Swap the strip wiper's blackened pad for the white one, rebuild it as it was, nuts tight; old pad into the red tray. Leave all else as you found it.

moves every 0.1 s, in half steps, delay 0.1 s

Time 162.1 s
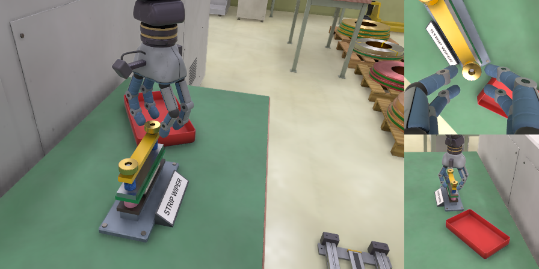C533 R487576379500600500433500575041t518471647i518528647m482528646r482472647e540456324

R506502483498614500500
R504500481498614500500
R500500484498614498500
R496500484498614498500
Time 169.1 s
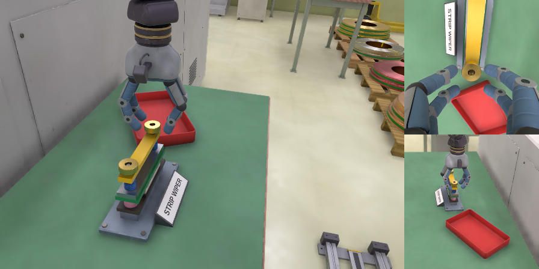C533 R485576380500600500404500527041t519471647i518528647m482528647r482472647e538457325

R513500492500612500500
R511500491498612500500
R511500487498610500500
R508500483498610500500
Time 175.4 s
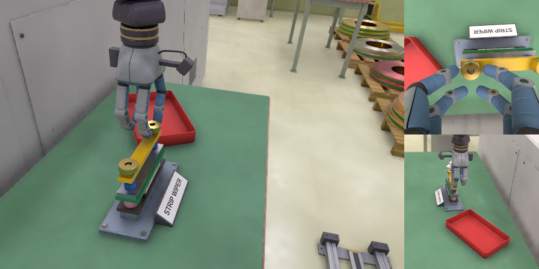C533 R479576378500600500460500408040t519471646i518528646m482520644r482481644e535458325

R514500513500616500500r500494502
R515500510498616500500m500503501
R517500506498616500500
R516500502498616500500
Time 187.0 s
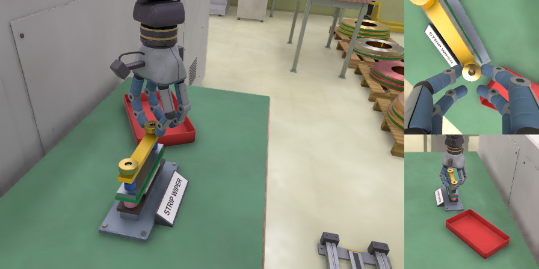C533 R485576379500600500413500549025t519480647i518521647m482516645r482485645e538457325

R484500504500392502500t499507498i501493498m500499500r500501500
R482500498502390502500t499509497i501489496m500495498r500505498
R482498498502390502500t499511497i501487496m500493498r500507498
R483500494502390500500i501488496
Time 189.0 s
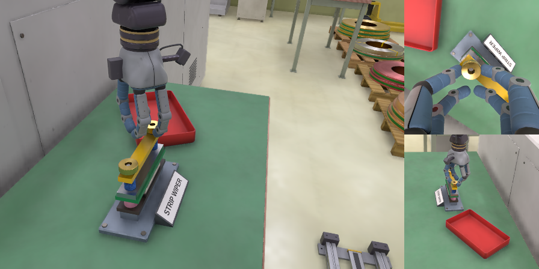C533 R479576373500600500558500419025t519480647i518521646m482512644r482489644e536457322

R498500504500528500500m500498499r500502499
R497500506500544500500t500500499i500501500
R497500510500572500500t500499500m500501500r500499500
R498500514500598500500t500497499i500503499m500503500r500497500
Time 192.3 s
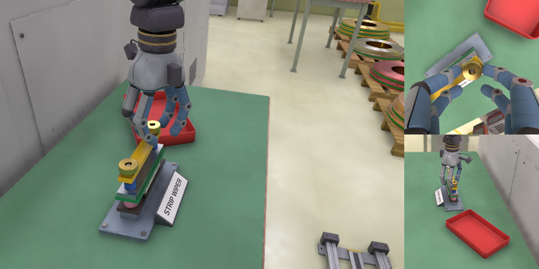C533 R486576372500600500571500570029t518478647i518523647m482520646r482477646e540455321

Rm500498500r500504500
Rt500502499i500498499m500499500r500501500
Rt500506498i500491497m500493498r500506498
Rt500510496i500484495m500488495r500511496
Rt500512495i500481494m500485494r500514495
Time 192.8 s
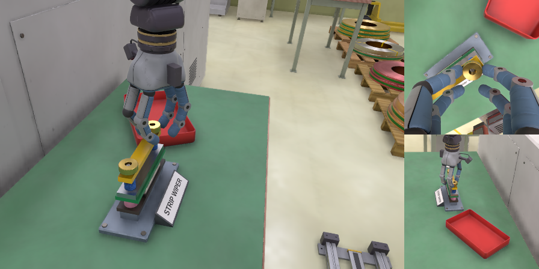C533 R486576372500600500571500570027t518480647i518523647m482518646r482480646e540455321

R502500502500496500500i500482494
R502500502502486500500t500513496i500482494r500506498
R502500504502468500500t500512496i500483495m500498500
R505498505500450500500t500512496i500485495m500499500r500501500
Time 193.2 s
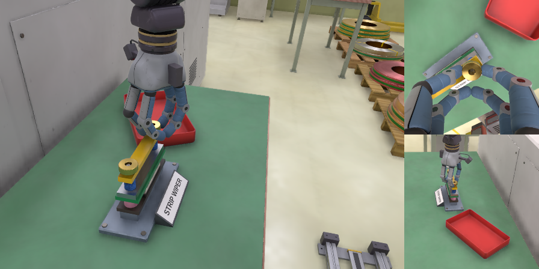C533 R487576373500600500567500575024t519481647i518521646m482506641r482492642e540455321

R505500511500428500500t500510497i500485496m500500501r500499501
R506500513500404500500t500509497i500488496m500502501r500497501
R504500516502390500500t499507498i500490498m500504502r500496502
R500498518500386500500t499506498i500492498m500506502r500494502
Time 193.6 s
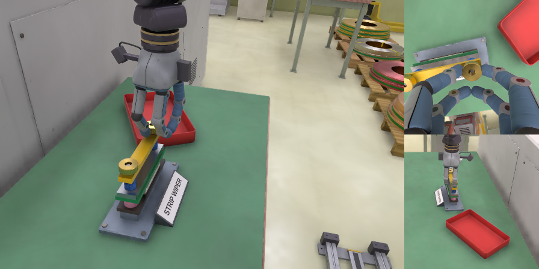C533 R487576375500600500527500596024t519481647i518521647m482506642r482491643e540455322

R500500518500386500500t499505499i500494499m500506503r500494502
R496500517500384500500t499504499i500495499m500506502r500495502
R492500515502384502500
R487500514502384500500r500498500
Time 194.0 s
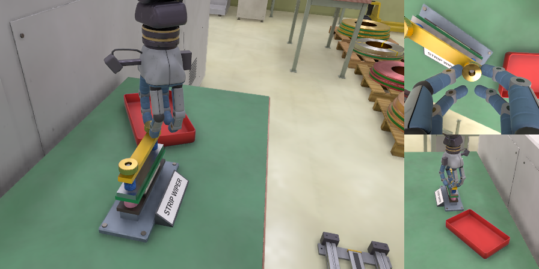C533 R487576378500600500441500581025t519480647i518522647m482513645r482484645e539456324

R485500510502386500500i501496498r500498500
R483500508502384500500r500499500
R482500504500384502500t500506498i501494498m500498499r500501499
R482500500500386500500t500509497i501490497m500495498r500505498
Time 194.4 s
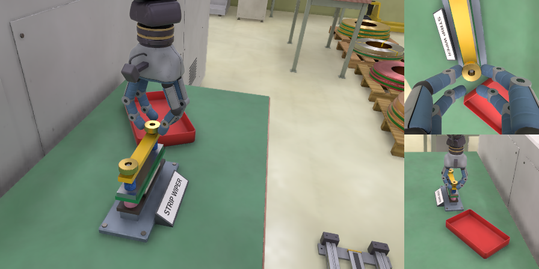C533 R484576380500600500401500514026t519480647i518521646m482515645r482483646e537458326

R482498498502386500500t500511496i501489497m500493497r500507497
R483500494502386500500t499512496i501488497m500493498r500507498
R485498490500384502500t499511496i501488497
R485500490500384502500i501490497m500498500r500502500
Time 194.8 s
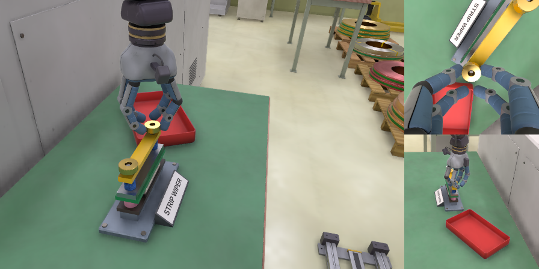C533 R481576379500600500421500439024t519480647i518520646m482508643r482489643e536458325

R488500485500384500500t499509497i501491497m500502501r500498501
R490500485502386500500t499507498i501494498m500505502r500495502
R496500480502386500500t499506498i501496499m500506502r500494502
R500500480500384502500t499505498i501496499m500506502r500494502
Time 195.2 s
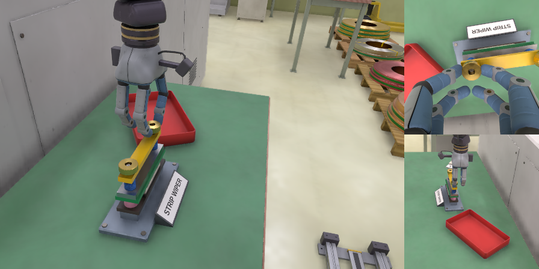C533 R479576377501600500489500401025t519480647i518521647m482510644r482488644e535458324

R500500482500396502500i501497499
R504500485500416500500t499506498i501495499m500501500r500499500
R503500490500446500500t500510497i501490497m500496498r500504498
R504500496500474500500t500513495i501486495m500491496r500509496
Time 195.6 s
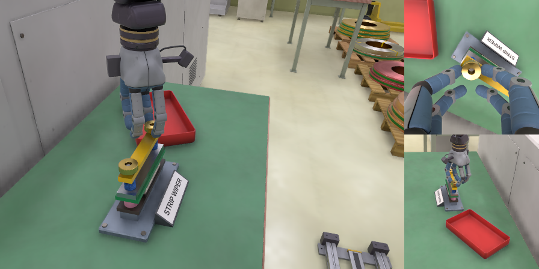C533 R479576374500600500553500415025t518480647i518521647m482514645r482484645e536457322

Rt500513495i501486495
Rt499512496i501487496
Ri501488496m500499500r500501500
R500500500500504500500t500506498i501494498
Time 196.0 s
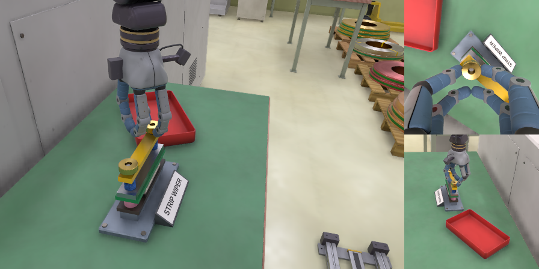C533 R480576373500600500558500419024t519480647i518520646m482506642r482491642e536457322

R500500500500510500500t501500500i500499500m500501500r500499500
R498500502500522500500t500499500i500501500m500501500r500499500
R498498504500536500500m500502500r500498500
R497500508500560500500t500500499i500501499m500502500r500498500
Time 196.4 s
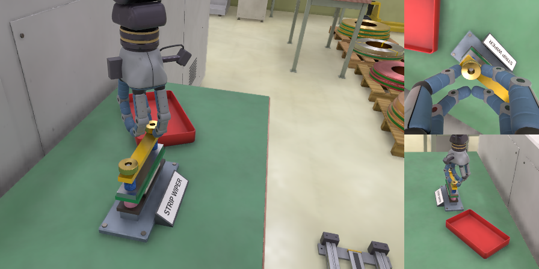C533 R479576374500600500550500413027t519478647i518522647m482507642r482490642e536457322

R497500512498588500500t500499499i500501499m500503500r500498500
R500502516498608500500t500496499i500505500m500506501r500494501
R502500518498616498500t500492500i500508501m500515503r500488503
R504500518498618498500t500494500i500506500m500516503r500486503
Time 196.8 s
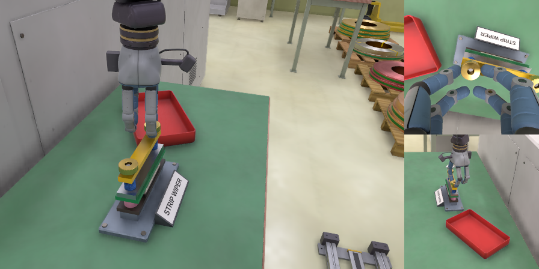C533 R479576376499600500499500400030t519477646i518523646m482510642r482488642e535458324

R508500515500616500500t500498500i500502500m500513503r500489503
R512500513500616500500m500508502r500493502
R513500511500616500500r500496501
R515500508498618500500
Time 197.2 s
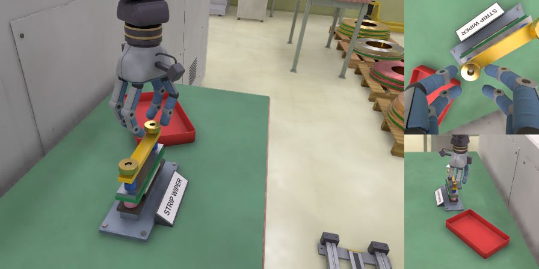C533 R481576379500600500420500440040t519472646i518528646m482526646r482474646e536458326

R517500506498618500500
R518500502498616500500m500501500
R518502498500616498500
R517500494500616498500
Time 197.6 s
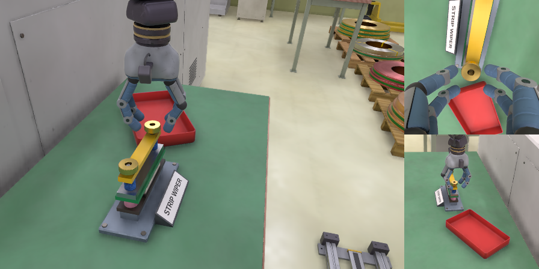C533 R484576380500600500400500507040t519472646i518528646m482527646r482472646e537458326

R515500492498618500500
R513498488498618500500
R508500485500616500500
R506502483500616500500
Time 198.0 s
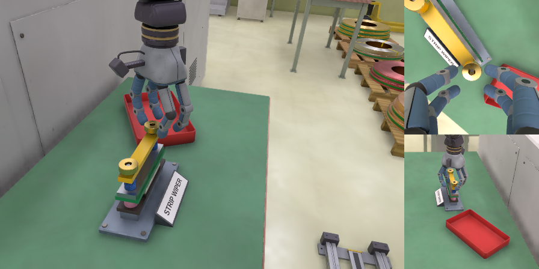C533 R487576378500600500446500584040t519472646i518528646m482528646r482472646e540456324

R504500483500616500500
R500500484498618500500
R496500482498618500500
R494500483498616500500
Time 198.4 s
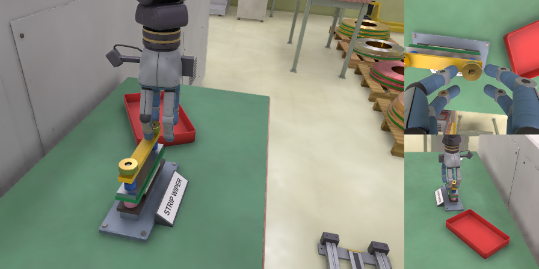C533 R488576375500600500524500597040t519472646i518528646m482528646r482472646e540455322

R490500485498616500500
R486500487500616498500
R485502492500618498500
R487500493500592500500
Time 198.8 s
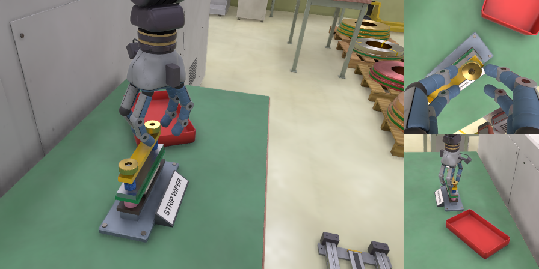C533 R486576372500600500582500558040t519472646i518528646m482528646r482472646e540455321

R494500497498550500500
hold
R500500500500502500500
hold
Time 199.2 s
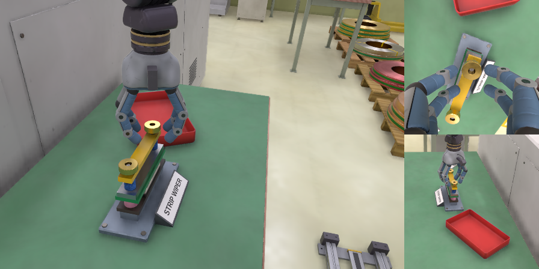C533 R484576371500600500598500519040t519472646i518528646m482528646r482472646e539455321

R500500500
Rt500503500i500497500m500497500r500503500
Rt500506500i500494500m500493500r500506500
Rt500509500m500495500r500504500
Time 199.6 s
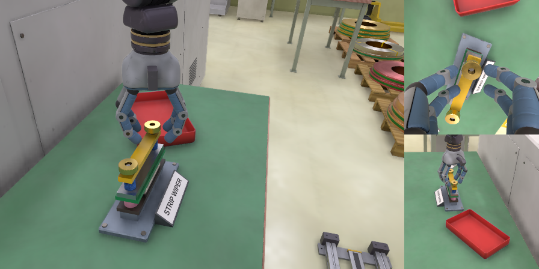C533 R484576371500600500598500519037t519473646i518527646m482527646r482473646e539455321

Rt500504500m500495500r500504500
Rt500504500i500496500m500495500r500504500
Rt500499500i500496500r500504500
Rt500501500i500499500m500499500r500500501
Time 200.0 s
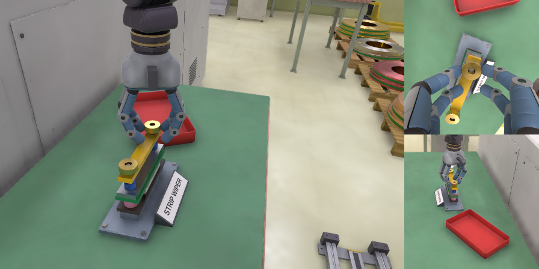C533 R484576371500600500598500519027t519479647i518522646m482520646r482479646e539455321

Rt500505498i500494498m500495498r500505498
Rt500510497i500487496m500489496r500511496
Rt500512496i500483494m500486494r500515494
R500500500500494500500m500489496
R502500502500484500500t500512496i500483494m500493498r500507498
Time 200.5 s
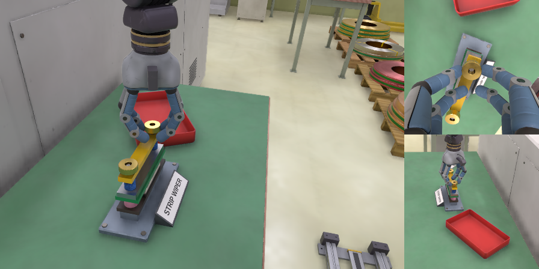C533 R484576371500600500598500519024t519480646i518521646m482508642r482491642e539455321

R504500502500468500500
R506500503500450500500
R511500507500428500500m500498499
R511498511502408502500t499511497i500484495m500499500r500501500
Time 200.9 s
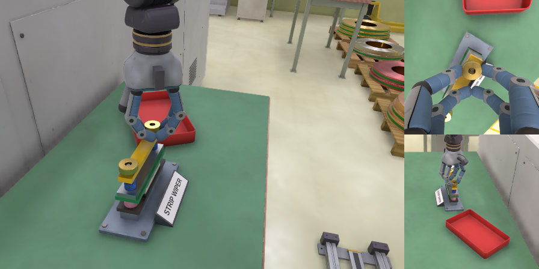C533 R485576371500600500590500544024t519481646i518521646m482506642r482493642e539455321

R510500513502394502500t499510497i500486495m500501500r500500501
R510500513502390500500t499509497i500487496r500499500
R508500515500390500500t499508497i500489497m500503501r500497501
R506500515500390500500t499506498i500491498m500504502r500496501
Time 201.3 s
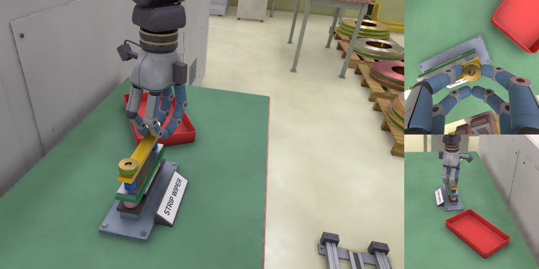C533 R487576374500600500538500592024t519481647i518521646m482507642r482492643e540455322

R500500516500390500500i500492498m500505502r500495502
R500500516502388500500m500503501r500497501
R498500516502390500500t500505499i500493498m500502501r500497501
R492500515502390500500t500506498i500491497r500499500
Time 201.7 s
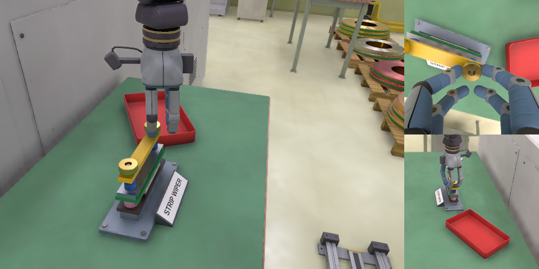C533 R487576377500600500463500593025t519480647i518521647m482512644r482488644e540456324

R489500513500390500500t500508497i500489496m500498499r500502499
R487500510500390500500r500503499
R485500508502390500500t499508497
R485498506502390500500t499509497i501488496m500497499r500503499
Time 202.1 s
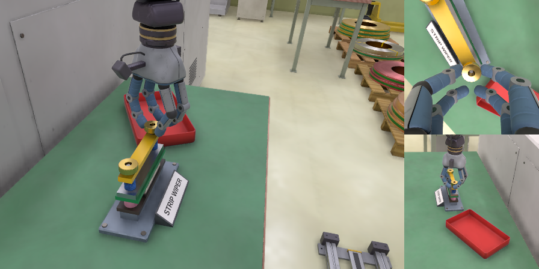C533 R485576379500600500409500542024t520480647i518520646m482510644r482489644e538457325

R484500502500390500500i501489496m500498499r500501499
R484500500500390502500i501488496m500498499r500502499
R484498500502390502500t499510496i501488496m500498499r500502499
R483498494502390500500t499509497i501490497m500501500r500499500
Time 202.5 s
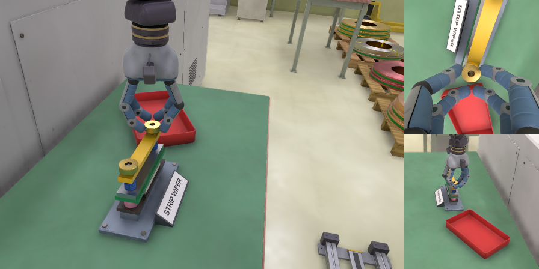C533 R482576380500600500403500476024t520480647i518520646m482508643r482490643e537458326

R485500492502390500500i501489497m500500501r500500501
R486500487500388500500t499510496i501488496m500499500r500501500
R490500483500388502500t499510497i501488496m500499500r500501500
R490500485502390502500i502488496
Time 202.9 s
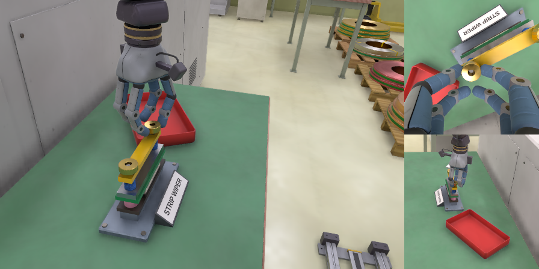C533 R480576378501600500455500411024t520480647i518520646m482508643r482491643e535458325

R496500482502390502500i502489497
R502500482500390500500t499510497i502489497m500501500r500499500
R502500484500400500500t499509497i502490497r500498500
R505500487500420500500t499508497i502492498m500503501r500497501
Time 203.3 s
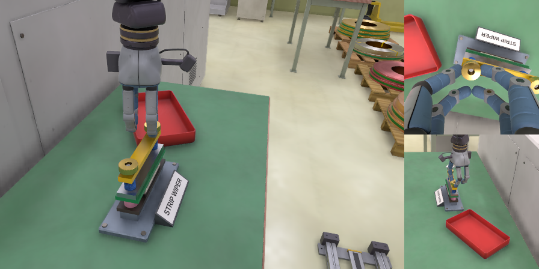C533 R479576375500600500520500402024t519480647i518520646m482508643r482491643e536457323

R503500492500446500500i502492497
R499500494500474500500i502491497
Rt499510497i502489497m500499500r500501500
Rt499511496i502488496m500497499r500504499
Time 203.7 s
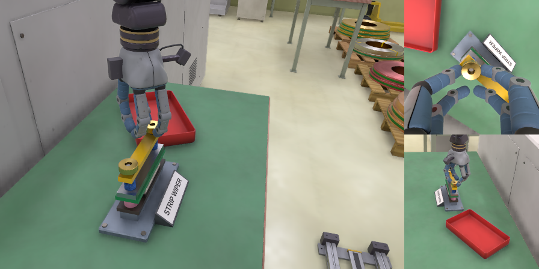C533 R479576373500600500558500419024t519480647i518520646m482510644r482489644e536457322

Rt499512496i502487496m500496498r500504498
R500500500500504500500t500506498i501493498m500499499r500501499
R500500500500510500500t501500500i500501500m500502501r500497501
R498500502500520500500t500499500m500503501
R498500504500534500500t500499500i500501500m500504501r500496501
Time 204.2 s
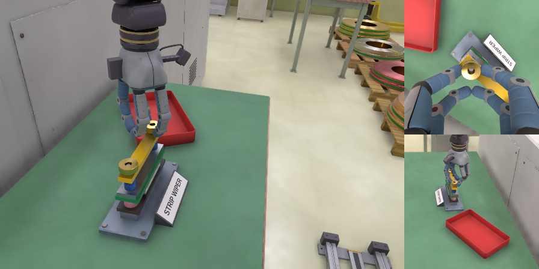C533 R479576373500600500554500416026t519478647i518521646m482508643r482490643e536457322

R497500508500560500500i500501500
R497500512500588500500t500499500i500501500m500503501r500497501
R498500516498606500500t500496500i500505500m500506501r500494501
R502500518498612500500t500492499i500507500m500513502r500488502
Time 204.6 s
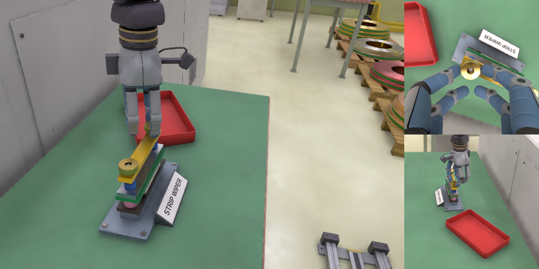C533 R479576375500600501510501401029t519477647i518522646m482512644r482487644e535458324

R504500518498614500500t500494499m500513502r500488502
R508500515500614500500t500498500i500503500m500511502r500490502
R512500515500616500500r500494501
R514500513498616500500m500504501
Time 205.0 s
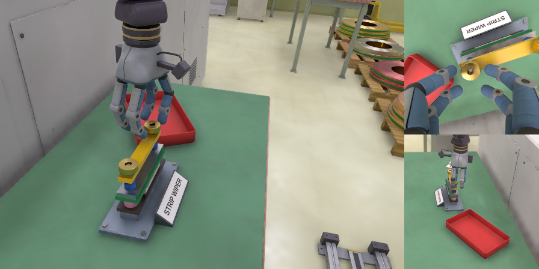C533 R480576378500600500444500417042t519470646i518528647m482524646r482476646e535458325

R515500508498614500500r500498500
R517500504498614498500
R518500502498614498500
R516502500500614500500
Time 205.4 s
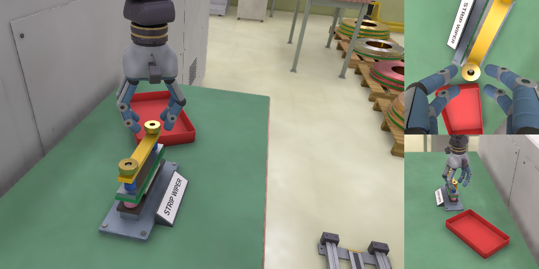C533 R483576380500600500401500483041t519471647i518528647m482528647r482472646e537458326

R516500496500614500500
R515500492500614500500
R513500488498614500500
R511500487498614500500
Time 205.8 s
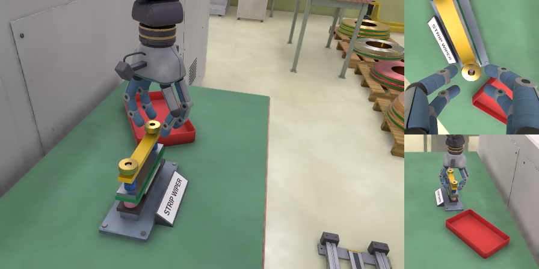C533 R486576379500600500426500567041t519471647i518528647m482528647r482472646e539456324

R508500485498614500500
R506500483500614500500
R500500482500614498500
R498500482498614498500
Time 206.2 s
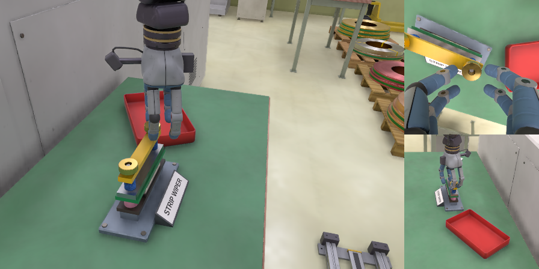C533 R488576376500600500496500600041t519471647i518528647m482528647r482472646e540455322

R496500486498592500500
R499500492500548500500
R498500498500514500500
hold
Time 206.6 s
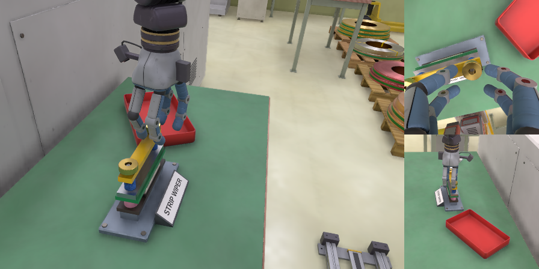C533 R487576374500600500546500589041t519471647i518528647m482528647r482472646e540455322

hold
Rt500504500i500497500m500496500r500503500
Rt500506500i500493500m500495500r500507500
Rm500495500r500505500
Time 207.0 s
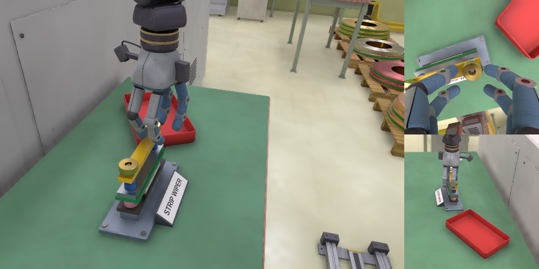C533 R487576374500600500546500589035t519475647i518526647m482525647r482474646e540455322

Rt500506500m500495500r500505500
Rt500505500i500495500m500495500r500505500
Rt500502499i500498499m500498499r500501499
Rt500504498i500492498m500494498r500506498
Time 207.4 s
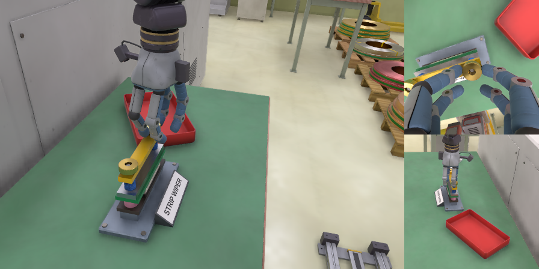C533 R487576374500600500546500589027t519480647i518522647m482520647r482480646e540455322

Rt500508497i500486495m500489496r500511496
Rt500511496i500483494m500486495r500514495
hold
R500500500500496500500t500512496i500482494m500492498r500508498
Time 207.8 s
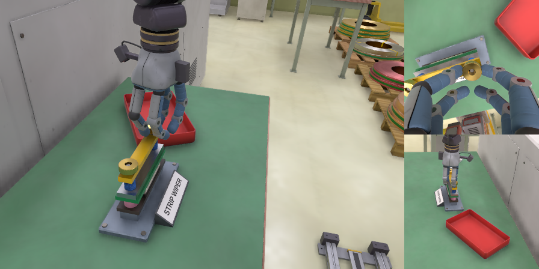C533 R487576374500600500546500589024t519481646i518521646m482508642r482492642e540455322

R502500502500486500500m500496499r500504499
R502500504500468500500
R503500508500448500500t499511496m500498499r500502499
R501500512502426500500t499509497i500484495m500499500r500500501
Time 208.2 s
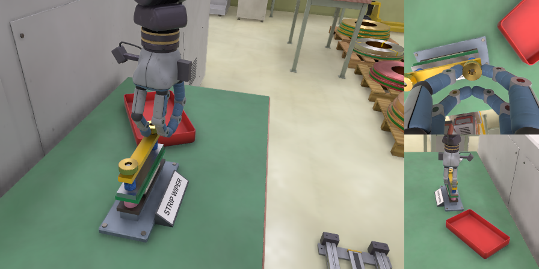C533 R488576375500600500527500596024t519481646i518521646m482507642r482493642e540455322

R500500514502404502500i500485496m500501501r500499501
R500500516500388500500t499508498i500487496m500502501r500498501
R500500516500382500500t499507498i500488497m500503501r500498501
R494500515500382500500t499506498i500489497m500504501r500496501
